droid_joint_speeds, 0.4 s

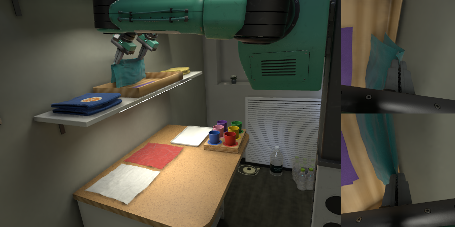R joints 93 38 -84 85 -115 70 -43, 796 -223 542, 61 3 -79, 79 4 61, 2. L joints 98 7 -92 69 62 -76 -21, 792 -31 541, 61 3 -79, 79 4 61, 2. Torso joints 832. Base. Camera -31 801 601, 52 -80 -30, -85 -52 -10

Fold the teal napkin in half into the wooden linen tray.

[-0.03, 0.01, -0.01, 0.02, -0.03, -0.03, 0.02, 1.00, 0.00, 0.01, -0.07, 0.03, 0.01, 0.04, 0.05, 1.00, 0.000, 0.000, 0.000, 0.000]
